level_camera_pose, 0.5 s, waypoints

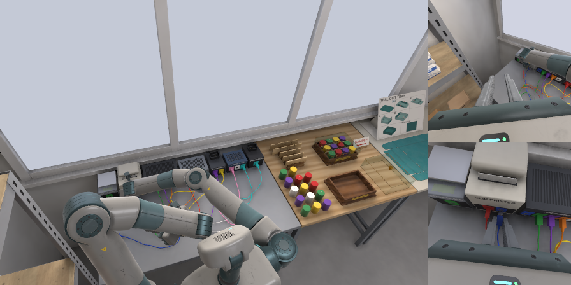R -391 1301 874, -14 88 46, 95 0 30, 17. L -209 945 510, -75 58 33, 40 0 92, 30. Base. Camera 1348, 2 71 71, 100 -3 0
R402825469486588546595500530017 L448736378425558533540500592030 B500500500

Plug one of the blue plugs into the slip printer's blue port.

R402825471486588546595500530000 L448736378425557533540500592030 B501500500
